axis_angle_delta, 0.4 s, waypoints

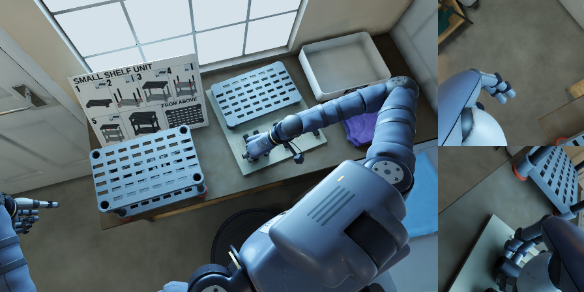R 358 -115 924, 10 -1 -99, 14 99 0, 17, tips 15 31 124, 24 62 126, 6 63 125, -10 40 61, -21 40 56. L 467 530 1166, -11 -46 -88, -20 -86 47, 72, tips 15 -3 124, 24 -90 125, 6 -90 125, -10 -40 66, -21 -39 60. Base. Camera 135 170 1976, 29 -17 -94, -51 -86 0

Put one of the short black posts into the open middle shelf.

right position: 0.1 0.0 1.3; rotation: -0.84 0.30 0.45 0.1; gripper: 0.2; thumb: 0.1 1.5 -0.5; index: -0.2 -0.9 -0.3; middle: 0.1 -0.5 -0.2; ring: 0.0 0.1 -0.4; little: 0.0 0.1 -0.4
left position: 0.0 0.0 0.0; gripper: 7.2; thumb: 0.0 0.0 0.0; index: 0.0 0.0 0.0; middle: 0.0 0.0 0.0; ring: 0.0 0.0 0.0; little: 0.0 0.0 0.0
base: 0.0 0.0 0.0
